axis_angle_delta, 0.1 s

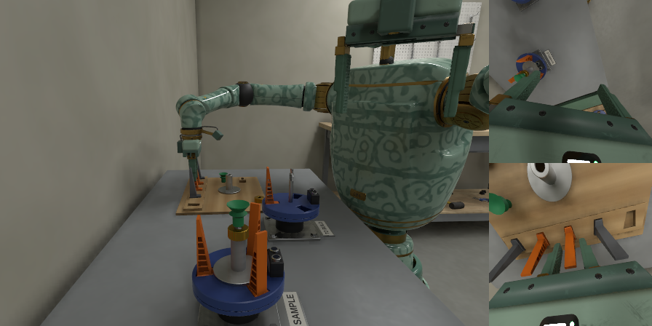R 587 -282 66, -1 0 -100, 40 92 0, 34. L 525 354 313, 0 0 -100, -48 88 0, 110. Base. Camera 854 599 330, -44 -86 -24, -89 46 0

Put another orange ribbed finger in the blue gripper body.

right position: 0.0 0.0 0.0; gripper: 0.0
left position: 0.0 0.0 0.0
base: 0.0 0.0 0.0
